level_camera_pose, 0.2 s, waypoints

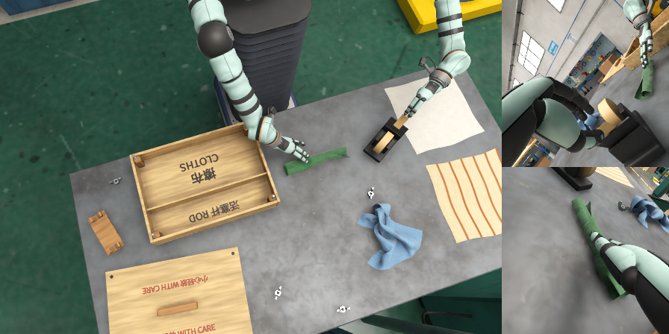R 130 1216 469, 1 96 27, 86 13 -49, 25, tips 47 87 63, 22 121 81, 4 129 85. L 528 1114 556, -35 83 -44, 52 56 64, 23, tips 13 -22 104, 18 -57 105, 4 -58 105. Base. Camera 2091, 1 95 31, 100 -1 0
R532804367501596527586513451025t500500500i500500500m500500500 L632779389465583456552556564023t500500500i500500500m500500500 B500500500

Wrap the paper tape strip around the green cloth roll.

R532804367501596527586513451024m500497503 L631781388465583456552556564024
